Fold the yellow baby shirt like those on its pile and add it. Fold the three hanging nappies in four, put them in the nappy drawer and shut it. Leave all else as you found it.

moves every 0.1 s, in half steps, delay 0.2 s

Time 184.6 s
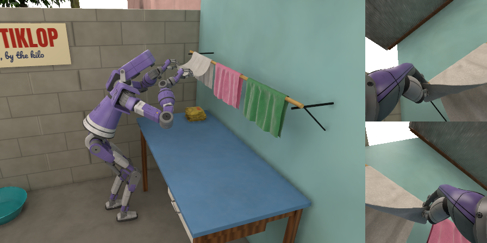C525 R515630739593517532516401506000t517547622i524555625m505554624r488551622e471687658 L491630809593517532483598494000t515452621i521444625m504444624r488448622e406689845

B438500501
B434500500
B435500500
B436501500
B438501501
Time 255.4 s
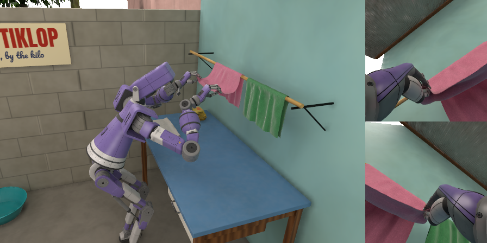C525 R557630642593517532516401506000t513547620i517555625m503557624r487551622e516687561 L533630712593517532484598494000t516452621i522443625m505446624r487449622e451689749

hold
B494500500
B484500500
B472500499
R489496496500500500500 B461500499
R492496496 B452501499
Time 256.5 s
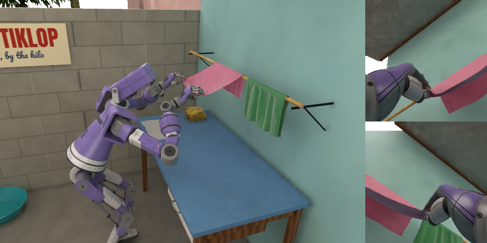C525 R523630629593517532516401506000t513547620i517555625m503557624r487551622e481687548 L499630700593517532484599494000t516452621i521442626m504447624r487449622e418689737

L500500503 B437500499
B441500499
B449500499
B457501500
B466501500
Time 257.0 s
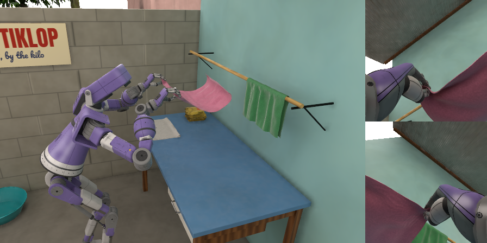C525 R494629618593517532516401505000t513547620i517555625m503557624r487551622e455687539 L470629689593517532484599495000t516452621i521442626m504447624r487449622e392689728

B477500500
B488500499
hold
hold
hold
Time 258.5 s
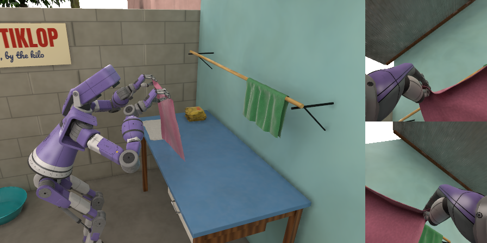C525 R482630614593517531516401505000t513547620i517555625m503557624r487551622e439687534 L458630685593517531484599495000t516452621i521442626m504447624r487449622e377689723

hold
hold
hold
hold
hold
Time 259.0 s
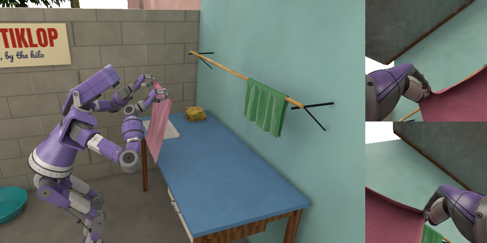C525 R482630614593517531516401505000t513547620i517555625m503557624r487551622e439687534 L458630685593517531484599495000t516452621i521442626m504447624r487449622e377689723

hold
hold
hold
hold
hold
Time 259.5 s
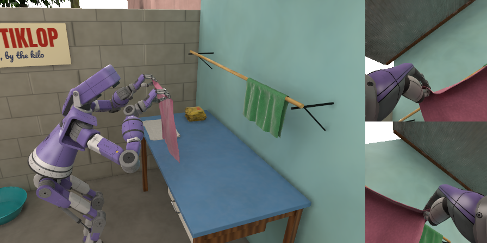C525 R482630614593517531516401505000t513547620i517555625m503557624r487551622e439687534 L458630685593517531484599495000t516452621i521442626m504447624r487449622e377689723

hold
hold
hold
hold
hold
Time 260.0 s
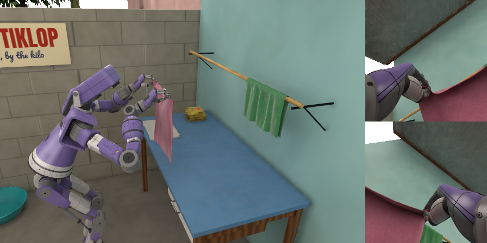C525 R482630614593517531516401505000t513547620i517555625m503557624r487551622e439687534 L458630685593517531484599495000t516452621i521442626m504447624r487449622e377689723

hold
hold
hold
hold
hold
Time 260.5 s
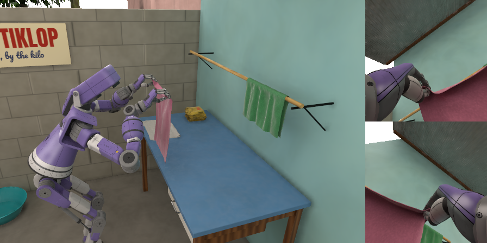C525 R482630614593517531516401505000t513547620i517555625m503557624r487551622e439687534 L458630685593517531484599495000t516452621i521442626m504447624r487449622e377689723

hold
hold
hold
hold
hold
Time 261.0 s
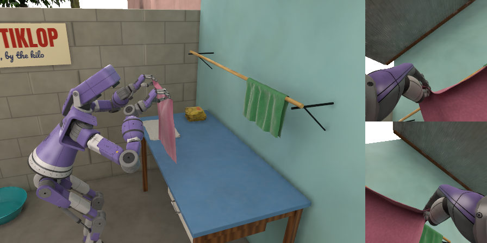C525 R482630614593517531516401505000t513547620i517555625m503557624r487551622e439687534 L458630685593517531484599495000t516452621i521442626m504447624r487449622e377689723

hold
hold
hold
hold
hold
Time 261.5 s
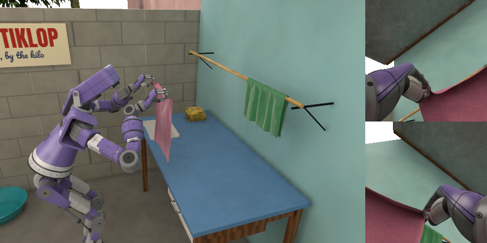C525 R482630614593517531516401505000t513547620i517555625m503557624r487551622e439687534 L458630685593517531484599495000t516452621i521442626m504447624r487449622e377689723

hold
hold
R499500498498498504500 L498500501500502503500
R499498498496498508500 L497498500498502507500
R498496497495496514500 L493496501495504514500
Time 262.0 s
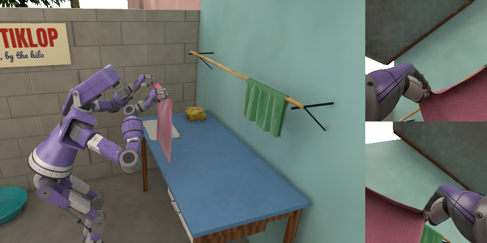C525 R482630614593518532517402506000t513547620i517555625m503557624r487551622e439687534 L458630685593518531483598494000t516452621i521442626m504447624r487449622e377689723

R496496495492492519500 L493496501493506520500
R495496494490490523500 L491496502492508526500
R494496492490490526500 L490496503492508529500t503479489
R492494493489490529500 L487496503492508529500
R492496493488490530500 L487496503492510529500i498520492
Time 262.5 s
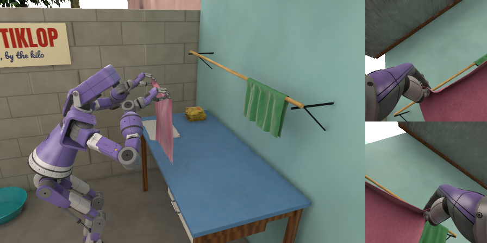C525 R481630613587535535532406514000t513547620i517555625m503557624r487551622e440681532 L456630685590535525466594491000t516452621i521442626m504447624r487449622e377683725

R494496492487492525500 L488494501492510526500r500501500e495460509
R491496492489492521500 L487496500494508525500
R488496491490492520500 L486496498496506524500i502520491
R487498493490494520500 L485498497496506521500
R485498494489494519500 L484500495496506521500t503479488m501508496
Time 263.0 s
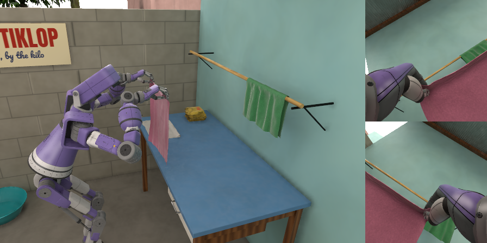C525 R478630612573557537551418526000t513547620i517556625m503557624r487551622e440672530 L452630685580558515443582489000t514452621i518443626m504447624r487450622e376673728

R481500495489494519500 L481500495497506522500i492517492
R480502493489494519500e500474497 L477500493497506522500i491516493
R478502492489494519500 L477502493499506521500
R477502490489494519500 L478504492497506520500i496519492
R477504490489494519500 L478504492497504520500
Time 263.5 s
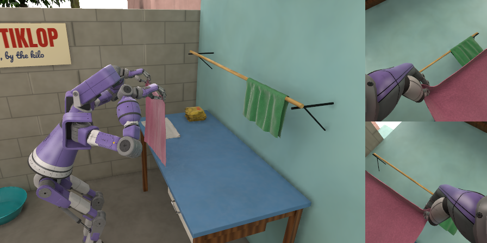C525 R473631610559573535562431537000t513547620i517556625m503557624r487551622e441665530 L447630684568573509427568490000t516451621i524444626m505448624r487450622e377666727

R478506492489496516500 L477504493497504520500t503479489i498520491
R480506493491496515500 L480506493498504517500
R480506493493496513500 L481508495498504514500e494484502
R482508493493496510500 L482508493499504511500m500508496e486482505
R486508495495498506500 L485508494499502508500e485486507
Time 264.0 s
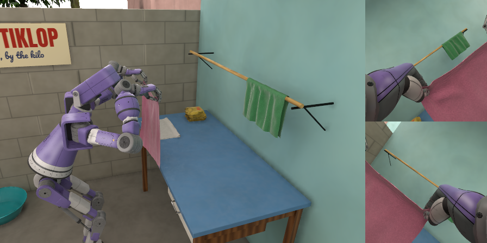C525 R465633607545584530570446546000t513547620i517556625m503557624r487551622e441660531 L440633681554584505416554493000t515451621i517443626m505447624r487450622e378660727

R489508496 L489510496499502506500e485492507
R492514496498500501500 L493514498e486498505
R496518498 L494516499
R496518498 L494520499
R496524498 L496526498
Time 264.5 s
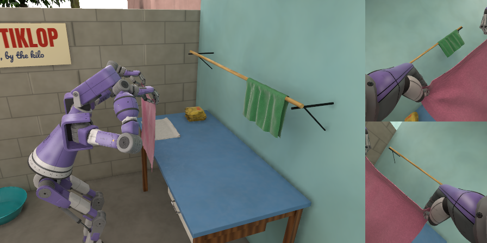C525 R462636606542586528572450548000t513547620i517556625m503557624r487551622e441660530 L437636680550586503414550494000t515451621i517442626m504447624r487450622e374659729

R496530498 L497530500
R496532498 L497530500
R497532500e488516481 L497532500
R497532500e487514480 L497532500
R499532498 L497532500
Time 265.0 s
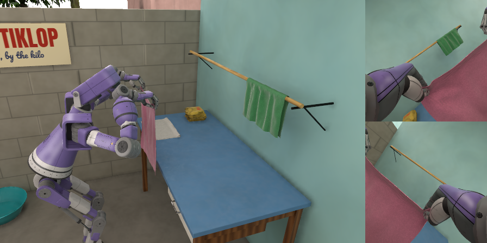C525 R461644606542586528571449548000t513547620i517556625m503557624r487551622e439665526 L436644680550586503414550494000t515451621i517442626m504447624r487450622e371663731

R500530500 L500530500
R503526500 L504526502
R507528502 L507528502
R512526503502500499500 L512526506500498497500
R519526505503502498500 L519526508
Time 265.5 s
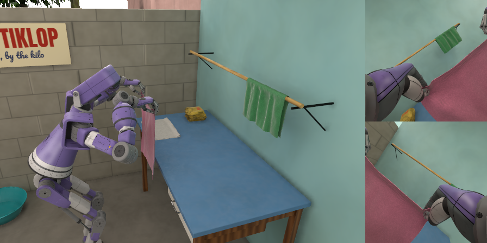C525 R462652606542586528572449548000t513547620i517556625m503557624r487551622e436670522 L436652680550586503414550494000t515451621i517442626m504447624r487450622e367669732

R526528508502502496500 L525528509501498494500
R530528510504502495500 L529526511502496493500e502536496
R534526512505504494500 L535526513502496493500
R538526513504504492500 L538528513501496492500
R542526515504504492500 L541528514501496492500
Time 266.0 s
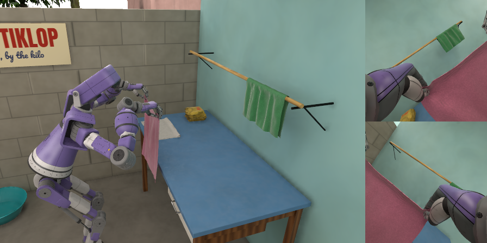C525 R468658608545584530571446546000t513547620i517556625m503557624r487551622e435674521 L442658682554584505416554492000t515451621i517442626m504447624r487450622e366674732

R542526515504504492500 L542524515501496492500
R543526517505504491500 L545524516501496489500
R546526517505506491500 L546526517501496489500
R545524516505506491500 L546526517501494489500
R548524516505504491500 L546526517501494489500
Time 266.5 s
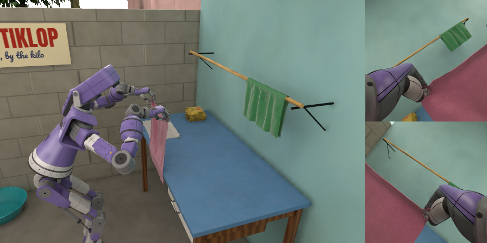C525 R481666613554579531568438540000t513547620i517556625m503557624r487551622e434683524 L456666686561579508422562490000t515451621i517442626m504448624r487450622e366684729

R547524515505504491500 L546524517503494490500
R545524516505504491500 L545522516503496490500
R542522515505506491500 L542522515501496489500
R539522515504506492500 L539520515500496490500
R537522515504504492500 L538522513501494492500e510516490
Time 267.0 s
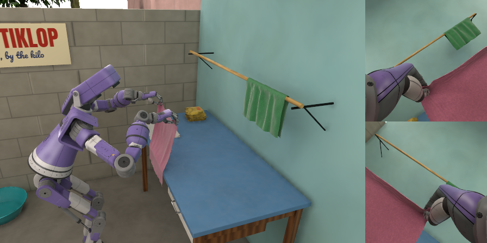C525 R493671617560573532564432535000t513547620i517556625m503557624r487551622e435689527 L467671690567573512428568488000t515451621i517442626m504448625r487450622e369690727

R537522512504504492500e501518514 L537522512503494490500e510516487
R537520512505506491500e501518517 L535522513503494490500
R535520513505506491500 L535522513503494490500r500501500
R535522513504506492500 L535520513503492490500
R537520512504508492500 L537520512503492490500
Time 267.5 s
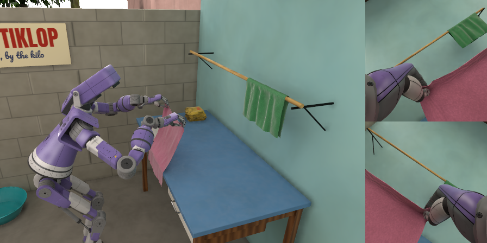C525 R503677620567567532561426529000t513547620i517556625m503557624r487551622e435695532 L478677694572567516435574485000t515451621i517442626m504448625r487450622e371695723

R535520513503508490500 L538520513503494490500
R537522515503508490500 L538522513503494490500
R537518515503506490500 L537520515504492492500
R535516513504506492500 L535516513504494492500
R536516510504506492500 L534514512503494490500
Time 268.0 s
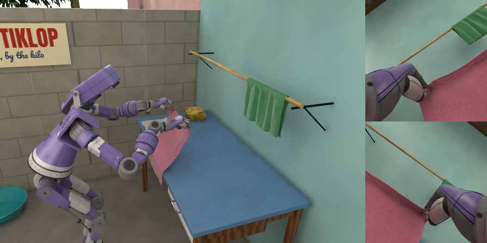C525 R515683625575560529556420522000t513547620i517556625m503557624r487551622e435703542 L489683698577560524443580483000t515451621i517442626m504448625r487451622e377703716

R534514512504504492500 L534514512501494492500
R535510513504502492500 L535512513502496493500e518506484
R534508512504502492500 L534508514502498493500
R536506510504502492500e504502525 L534506514502500493500
R537506512502502493500 L535504513502500493500
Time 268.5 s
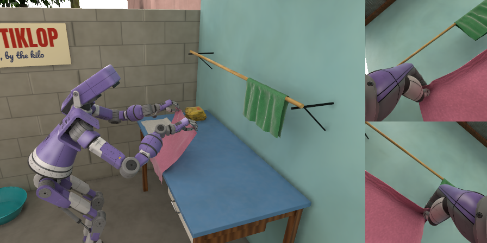C525 R525686628580554528551416518000t513547620i517556625m503557624r487551622e436707550 L499686701580554527449584482000t516451621i517442626m504448625r487451622e382706710

R538504513502500493500 L538502513503500490500
R540506512502500493500 L541504517503500490500
R540504512502500493500 L538504516502498493500
R538502513504500492500 L537502515502498493500
R537502512 L537502515502500493500
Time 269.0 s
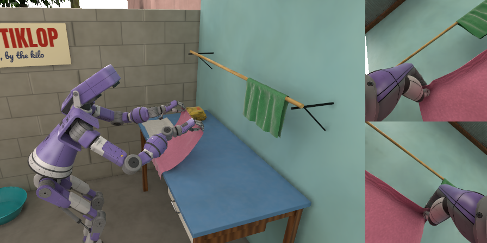C525 R535687632583548529545412516000t513547620i517556625m503557624r487551622e437707558 L510687705583548528455588484000t516451621i517442626m504448625r487451622e388707704

R534504512504500495500 L535504513502500493500
R529502508502500493500 L529502511
R523502507 L522502508502500496500
R516500505500500497500 L516500508e513494490
R511500504 L511502504e509494495
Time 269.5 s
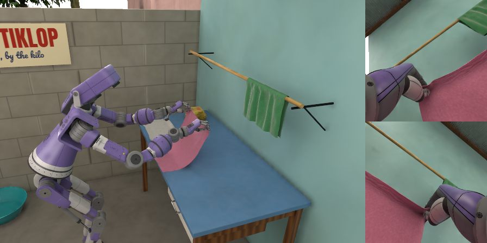C525 R543688634585543530541410514000t513547620i517556625m503556624r487551622e438707567 L518688708585544529459590486000t516451621i517443626m504448624r487451622e393706698

Le505496496
R502500499
hold
hold
hold
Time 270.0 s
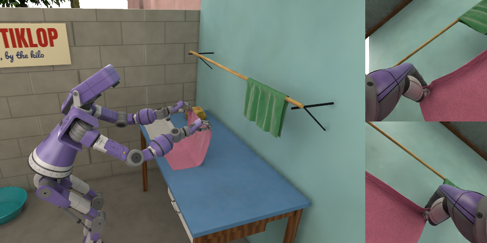C525 R545688635585543530540410514000t513547620i517556625m503556624r487551622e438706570 L520688708585543529459590486000t516451621i517443626m504448624r487451622e395705696

hold
hold
hold
hold
hold
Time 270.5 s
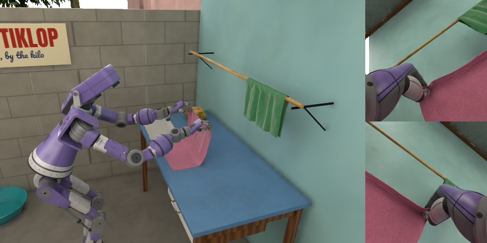C525 R545688635585543530540410514000t513547620i517556625m503556624r487551622e438706570 L520688708585543529459590486000t515451621i517443626m504448624r487451622e395705696

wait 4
R499504498 L500504500
R499508498 L498510501
R497516500500502503500 L496518498500500503500
R494522499498502507500e500502487 L493524498498500507500
R492530499498500507500e499504483 L493528498498500507500
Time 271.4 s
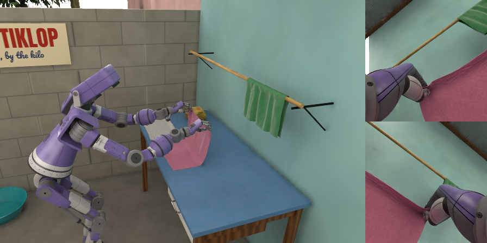C525 R545689635585543530540410514000t513547620i517556625m503556624r487551622e437707570 L519689708585543529459590486000t516451621i517443626m504448624r487451622e395706696

R490532497498500507500 L492532496498500507500
R490532497498500507500 L491532495498500507500
R488532497496500508500 L489532496498500507500
R488530497498500507500 L488530494498500507500
R488526497498500507500 L490526493498500507500
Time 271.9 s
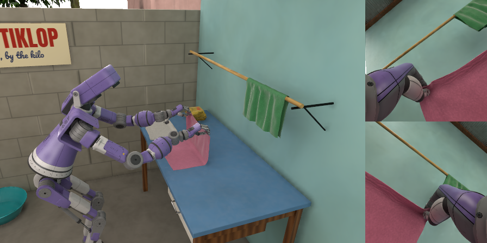C525 R542698634582549528547413516000t513547620i517556625m503556624r487551622e436709567 L517697707582549528454587484000t515451621i517442626m504448625r487451622e392708697

R485522497498500507500 L487522493498500507500
R484518495499500506500 L484516492
R480514493498500504500 L480514493498500504500e483506513
R475512491498500504500 L478512492498500504500e482504516
R473512491498500504500 L474512490498500504500
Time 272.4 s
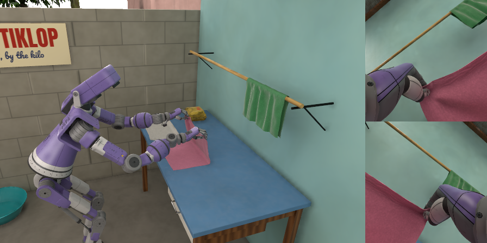C525 R539703633580554527551416517000t513547620i517556625m503557624r487551622e435711564 L514703706580554528449584483000t515451621i517442626m504448625r487451622e389711699

R471512489498500504500 L470512488498500504500
R469512489 L469512489499500506500
R469510489500500503500 L469512489
R469510489499500506500 L467510490500500503500
R469510489 L467510490498500504500
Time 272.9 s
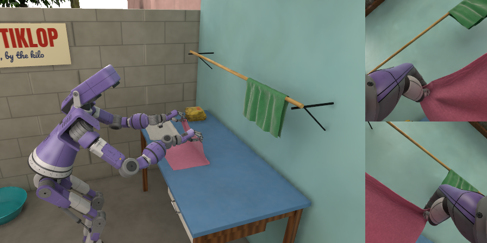C525 R530707630578557526554418518000t513547620i517556625m503557624r487551622e431715556 L505707703577557527446582481000t515451621i517442626m504448625r487451622e382714703

R469512489498500504500e488504471 L469512489498500504500
R470512488e489502473 L470514490
R473514488498500504500e487506477 L473512491500500503500
R474516492e488508481 L474514492498500504500
R475516491498500504500e487508483 L475518491498500504500
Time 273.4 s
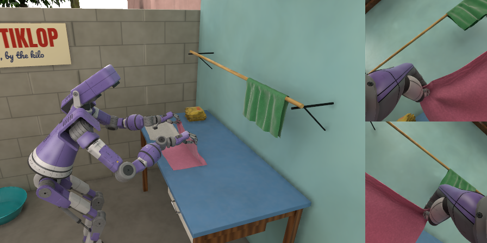C525 R523710628576560526557420519000t513547620i517556625m503557624r487551622e428716550 L498710700576559526444580480000t515451621i517442626m504448625r487451622e376716705

R475520491e485508484 L475522491498500504500
R477524490498500504500e485510484 L475522491499500506500
R475526491499500506500e483512485 L475526491
R475528491e482512486 L475530491500500503500
R475530491498500504500 L475530491498500504500
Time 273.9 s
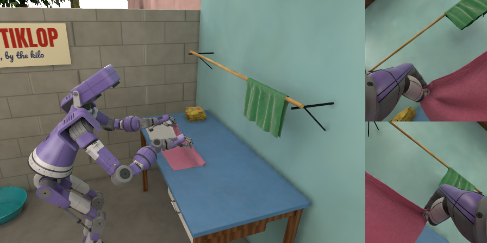C525 R515716625574563525560422520000t513547620i517556625m503557624r487551622e424719545 L490716698573563525441578479000t515451621i517442626m504448625r487451622e369719706

R475532491498500504500 L475530491498500504500e480506503
R475532491498500504500 L475530491498500504500
R475532491498500504500 L477534493499500506500
R477532493498500504500 L477532493
R480530493 L478530492500500503500
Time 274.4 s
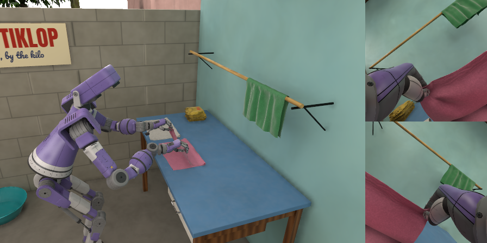C525 R509723623571566524562424521000t513547620i517556625m503557624r487551622e419721542 L484723695572565525438576479000t515451621i517442626m504448625r487451622e364721707

R481528492500500503500 L480528493498500504500
R482526493500500503500 L484526495
R484524495498500504500 L484524495500500503500
R486520495 L486522495
R489518496 L490518497498500501500
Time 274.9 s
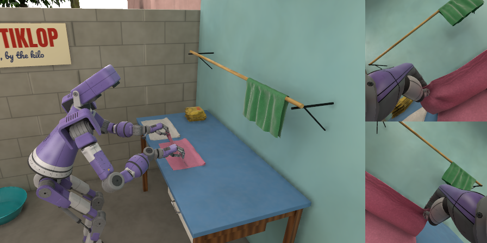C525 R502732621569568524564427522000t513547620i517556625m503557624r487551622e413725539 L477732693569568524436573478000t515451621i517442626m504448625r487451622e358724705

R493512498 L493512498
R496508498 L496508498500500503500
hold
hold
hold
